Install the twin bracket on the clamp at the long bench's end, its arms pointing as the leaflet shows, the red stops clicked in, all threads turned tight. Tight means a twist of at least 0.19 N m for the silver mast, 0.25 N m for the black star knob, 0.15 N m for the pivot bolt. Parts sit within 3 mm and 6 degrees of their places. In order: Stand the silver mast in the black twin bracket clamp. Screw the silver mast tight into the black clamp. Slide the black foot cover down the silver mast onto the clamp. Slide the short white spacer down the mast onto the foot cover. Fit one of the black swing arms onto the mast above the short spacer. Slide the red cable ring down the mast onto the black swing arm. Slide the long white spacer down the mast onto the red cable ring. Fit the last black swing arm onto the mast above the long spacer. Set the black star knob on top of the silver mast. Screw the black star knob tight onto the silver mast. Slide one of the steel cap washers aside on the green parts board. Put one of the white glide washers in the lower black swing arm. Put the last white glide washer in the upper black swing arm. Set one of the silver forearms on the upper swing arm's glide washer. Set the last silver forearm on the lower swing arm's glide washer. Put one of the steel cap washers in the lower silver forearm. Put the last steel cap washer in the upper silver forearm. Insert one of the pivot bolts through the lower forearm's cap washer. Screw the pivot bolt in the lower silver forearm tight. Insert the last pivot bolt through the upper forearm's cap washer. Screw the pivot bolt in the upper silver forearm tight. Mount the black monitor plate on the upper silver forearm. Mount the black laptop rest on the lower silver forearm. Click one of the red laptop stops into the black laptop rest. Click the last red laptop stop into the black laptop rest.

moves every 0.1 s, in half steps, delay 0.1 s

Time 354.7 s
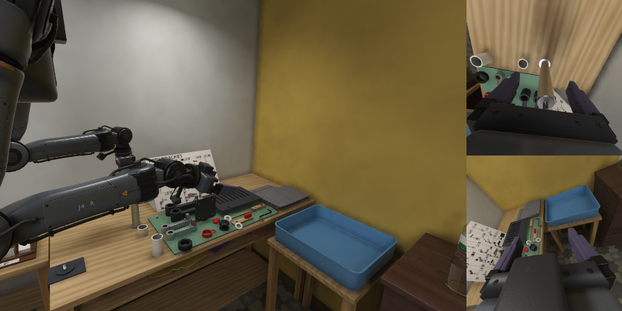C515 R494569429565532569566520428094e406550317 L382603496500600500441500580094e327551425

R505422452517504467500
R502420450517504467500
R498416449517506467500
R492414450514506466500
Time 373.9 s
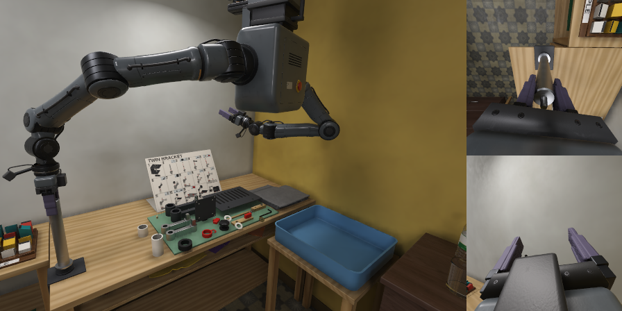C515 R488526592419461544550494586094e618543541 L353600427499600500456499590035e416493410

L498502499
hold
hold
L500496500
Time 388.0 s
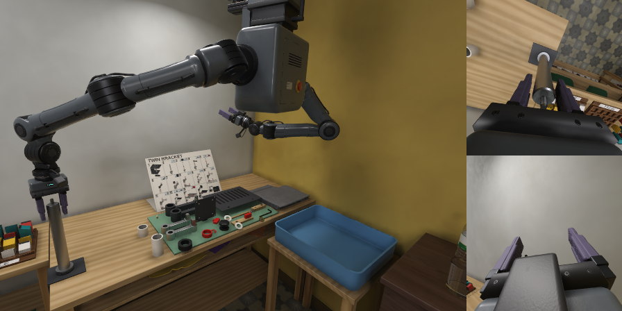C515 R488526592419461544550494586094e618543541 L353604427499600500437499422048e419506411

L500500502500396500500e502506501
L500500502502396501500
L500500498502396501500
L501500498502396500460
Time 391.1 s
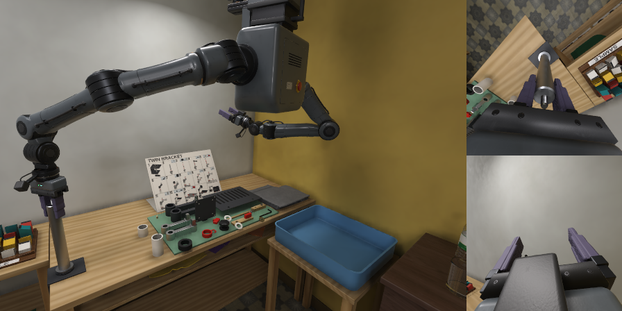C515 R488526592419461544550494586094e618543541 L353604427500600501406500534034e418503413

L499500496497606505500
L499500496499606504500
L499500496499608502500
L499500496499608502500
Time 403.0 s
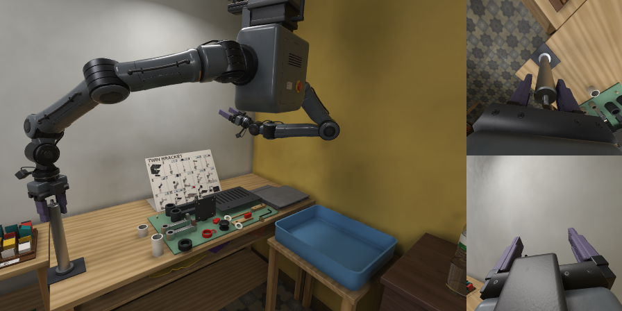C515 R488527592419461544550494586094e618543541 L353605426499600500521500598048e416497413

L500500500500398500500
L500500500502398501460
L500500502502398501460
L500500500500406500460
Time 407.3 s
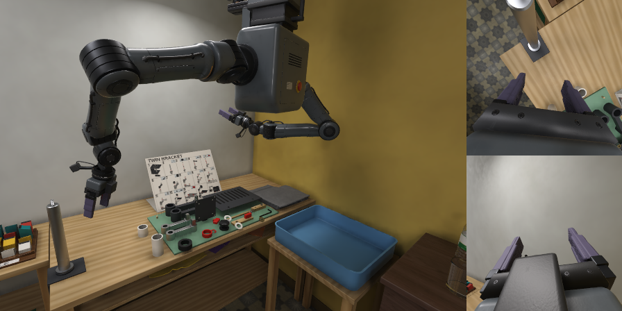C515 R488526592419461544550494586094e618543541 L385606438468594505516500599073e435491383

L565532529505532519500
L564534527507532519500
L564534527508534517500
L563532530510534516500
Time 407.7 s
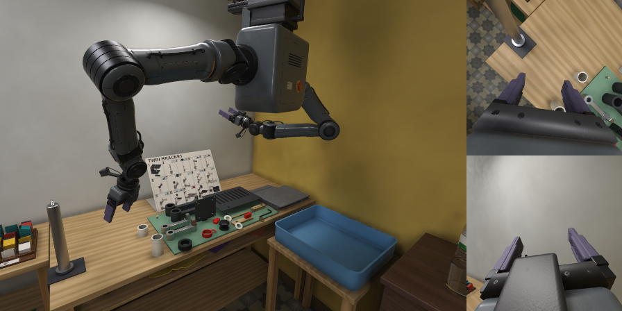C515 R488526592419461544550494586094e618543541 L398612444458590515536501593073e437493381

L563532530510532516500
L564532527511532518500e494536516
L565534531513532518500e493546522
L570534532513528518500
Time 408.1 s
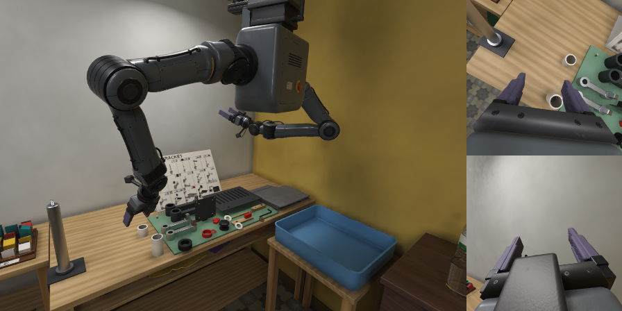C515 R488526592419461544550494586094e618543541 L414621451454582535561501579073e437502384

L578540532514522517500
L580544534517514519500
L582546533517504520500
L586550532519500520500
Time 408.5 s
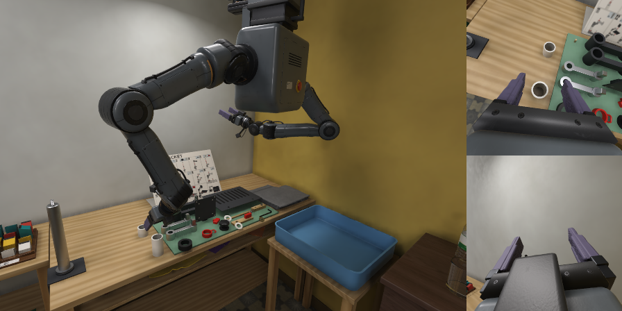C515 R488527592419461544550494586094e618543541 L431630458450571550572501570073e440522392

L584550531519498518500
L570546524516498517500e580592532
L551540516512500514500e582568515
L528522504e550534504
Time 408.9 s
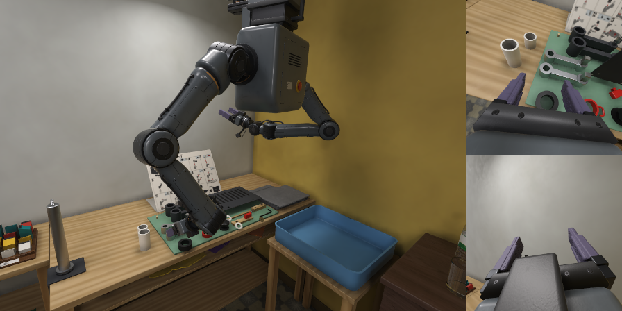C515 R488526592419461544550494586094e618543541 L447639463442558558571501570073e452539399

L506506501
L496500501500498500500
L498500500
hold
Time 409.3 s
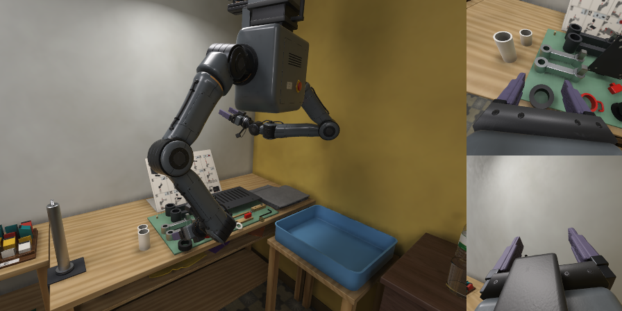C515 R488526592419461544550494586094e618543541 L450642464440555559571502570073e459544400

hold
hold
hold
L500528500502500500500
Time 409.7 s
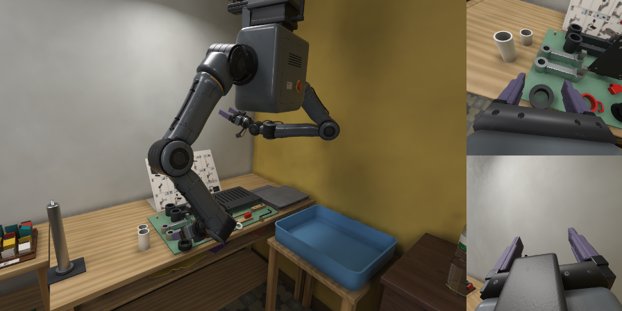C515 R488526592419461544550494586094e618543541 L451642464440555559571502571073e459544400

L500552500504498499500
L503552503
L500538500
L498520499
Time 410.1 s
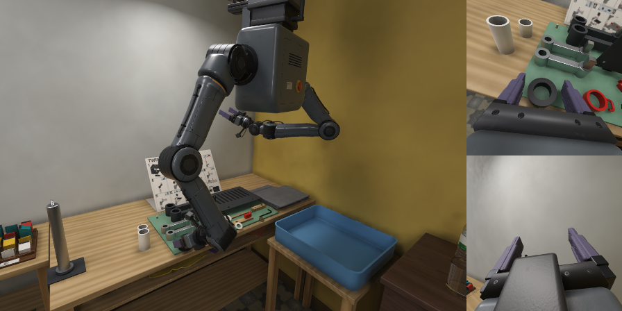C515 R488526592419461544550494586094e618543541 L450652464440554559570500571073e465550405

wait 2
L500500500
L500500500500500500495
hold
L500500500500500500495
hold
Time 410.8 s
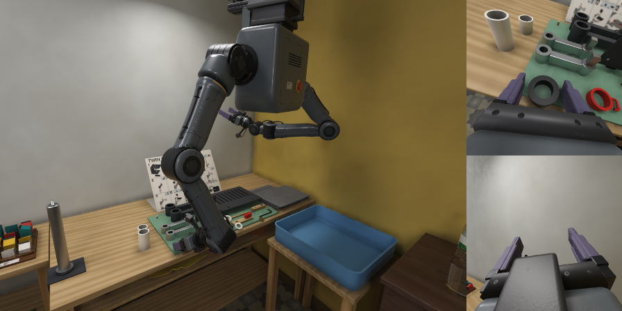C515 R488526592419461544550494586094e618543541 L451653464440554559570500571073e466550405

L500500500500500500495
hold
L500500500500500500495
L500500500500500500495
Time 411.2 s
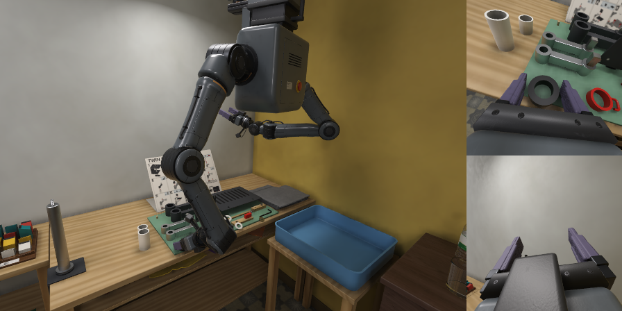C515 R488526592419461544550494586094e618543541 L450653464440554559570500571063e466550405

hold
L500500500500500500495
hold
hold
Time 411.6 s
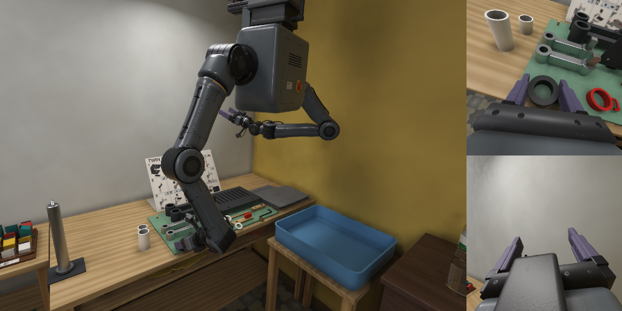C515 R488526592419461544550494586094e618543541 L450653464440554559570500571057e466550405

hold
L500500500500500500495
L500500500500500500504
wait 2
L491470496
L480438493
L459420483
L448416480e435430454
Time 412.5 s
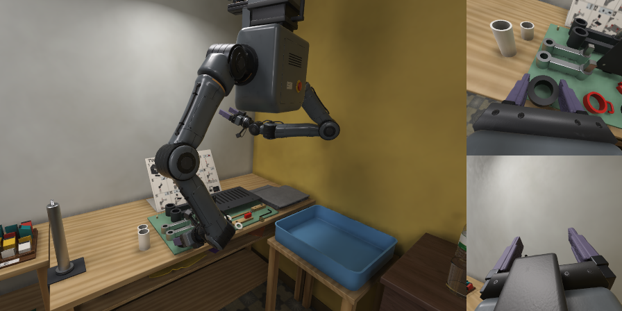C515 R488526592419461544550494586094e618543541 L449647463440554559570500572057e461546401

L441412479e438422456
L437412478500500500500
L435416479500498500500
L432418482502496500500
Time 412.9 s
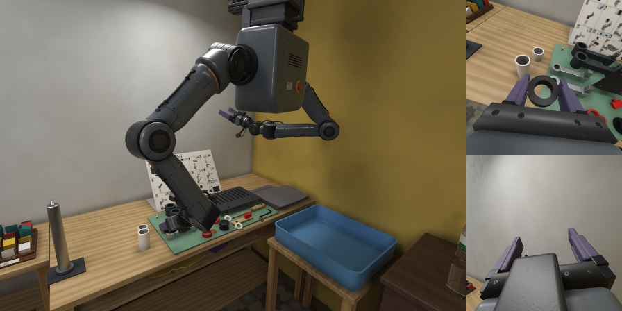C515 R488526592419461544550494586094e618543541 L436628459440555558570500572057e448529391

L426420483502488500500
L421422482500480500500
L420426483500474500500
L417430481500472502500
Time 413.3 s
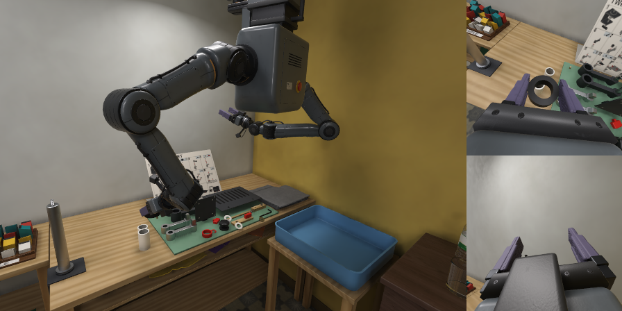C515 R488526592419461544550494586094e618543541 L418608454434555551561500579057e442508381

L415432482500474502500
L413434482500474500500
L408438479500474500500
L407446473500472500500
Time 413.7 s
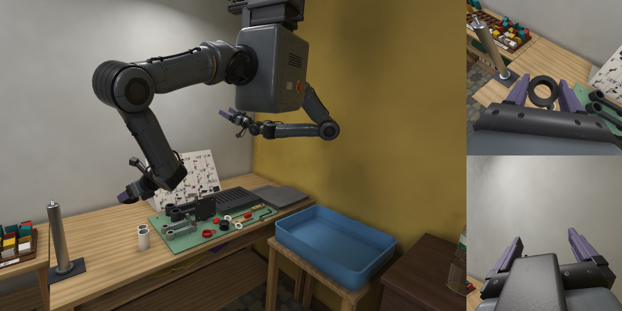C515 R488526592419461544550494586094e618543541 L401595451425554539546500589057e442498378

L405454466500472500500
L404462462500474500500
L402474454500474500500
L401484448500472500500
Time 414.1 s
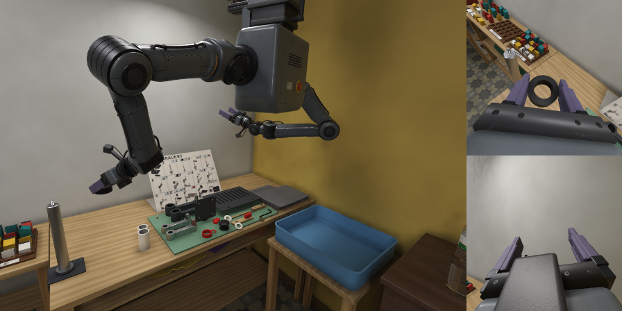C515 R488526592419461544550494586094e618543541 L380584444419554523527500596057e442490376

L404494445500472500500
L408500444500474498500
L420502450500478498500
L436500458500482500500
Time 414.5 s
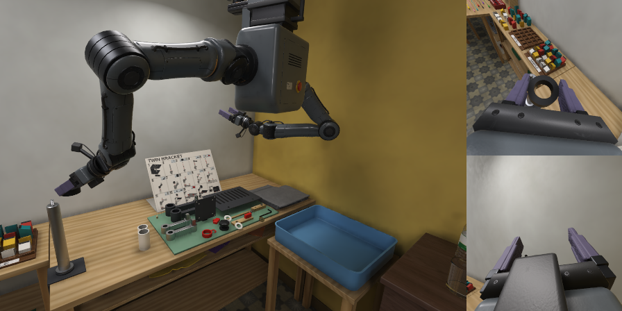C515 R488526592419461544550494586094e618543541 L358582432416554506506500600057e441489377

L466500478500488500500
L490500494
hold
L500500500
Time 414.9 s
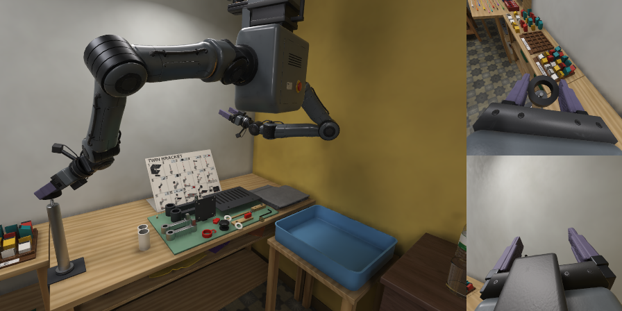C515 R488526592419461544550494586094e618543541 L350582427416554498497499600057e439490379

L500500500
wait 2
L500520500498500500500
L498536500
L499536502
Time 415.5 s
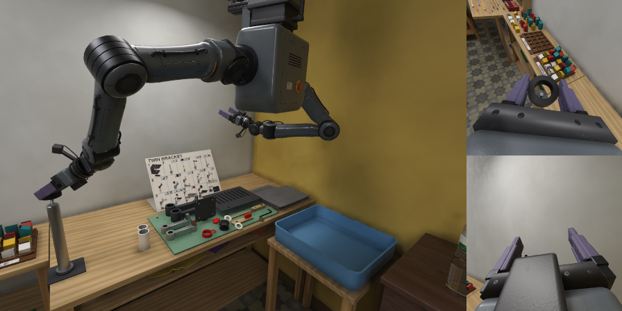C515 R488527592419461544550494586094e618543541 L349585427416554497497500600057e438493380

L500528500
L500524500500502500500e492510510
L500518500e494506508
L500510500500500500500e495504505
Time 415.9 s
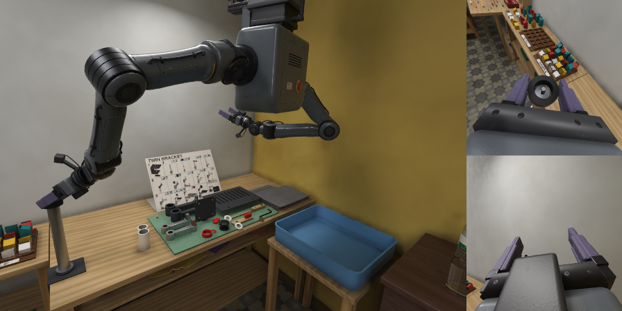C515 R488526592419461544550494586094e618543541 L349591427416554498498500600057e436496382

hold
hold
hold
L498530500
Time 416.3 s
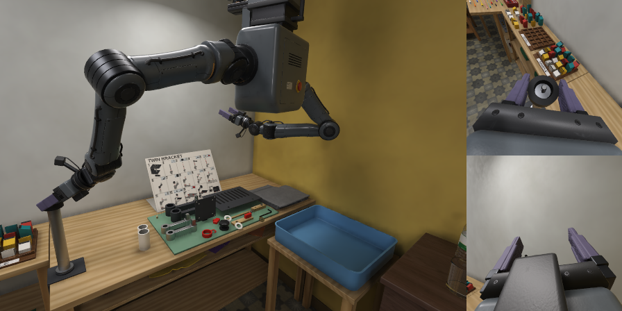C515 R488526592419461544550494586094e618543541 L349592427416554498498500600057e436496383

L500562500
L500578500
L500580500
L500578500
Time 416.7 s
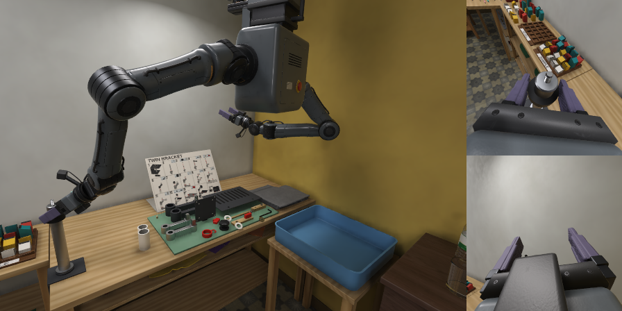C515 R488526592419461544550494586094e618543541 L349608427416554498498500600057e434507389

L500578500
L500578500
L500578500
L500578500
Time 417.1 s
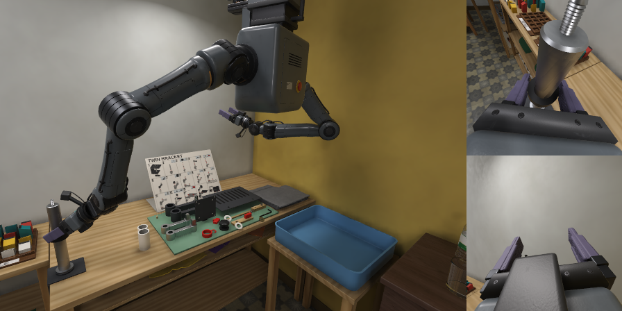C515 R488527592419461544550494586094e618543541 L349625427416554498498500600057e434520399

L500578500
L498578500
L498576500
L498562499
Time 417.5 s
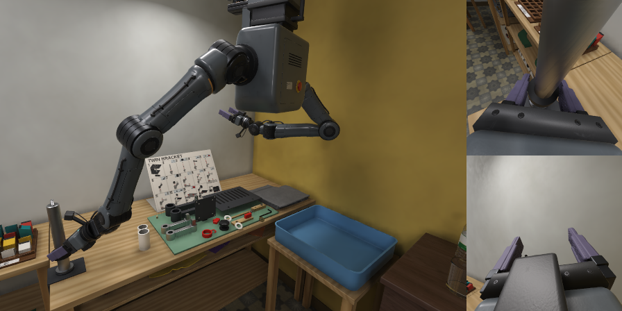C515 R488527592419461544550494586094e618543541 L349643427416554498498500600057e438536413

L498548499
L498534499
L500522500
hold
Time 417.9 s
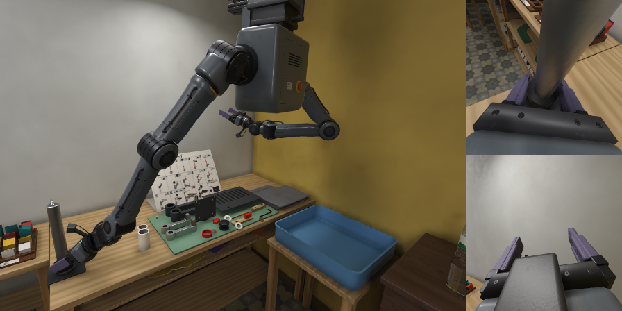C515 R488526592419461544550494586094e618543541 L349651427416554498498500600057e443545424

hold
hold
L500500500500500500500
hold
hold
hold
L500500500500500500517
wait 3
